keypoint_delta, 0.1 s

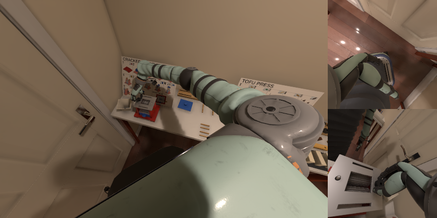R -164 568 439, 0 100 0, -71 0 -70, 21, tips 13 20 105, 18 53 106, 3 55 105. L -260 944 -20, 34 51 79, 25 -86 44, 81, tips 13 10 103, 18 -89 104, 3 -90 105. Base. Head -29 57. Camera 1561, 0 84 54, 100 0 0

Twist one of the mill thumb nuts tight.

R499501501490499485510499514t500510498i500496498m500495499 L500500500t500500500 B500500500
